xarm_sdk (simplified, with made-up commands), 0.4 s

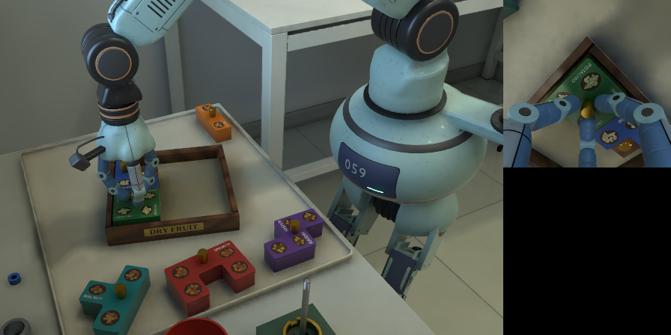R 508 -183 72, 0 3 -100, -36 -93 -3, 20, tips 0 -18 146, 16 9 146, -15 9 147. Base. Camera 857 438 623, -58 -57 -59, -70 71 0
arm.set_servo_cartesian([508.3, -183.0, 72.0, -178.5, 0.3, -21.2])
arm.set_gripper_position(117)
arm.move_thumb(0.0, -17.5, 146.3)
arm.move_index(15.8, 8.9, 146.2)
arm.move_middle(-15.0, 9.2, 146.5)
base.move(0.0, 0.0, 0.0)

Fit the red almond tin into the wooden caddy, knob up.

arm.set_servo_cartesian([509.1, -154.2, 101.7, -178.9, 0.4, -25.2])
arm.set_gripper_position(303)
arm.move_thumb(0.0, -33.8, 146.3)
arm.move_index(28.8, 16.9, 146.1)
arm.move_middle(-29.3, 17.2, 146.6)
base.move(-0.1, 0.0, 0.0)
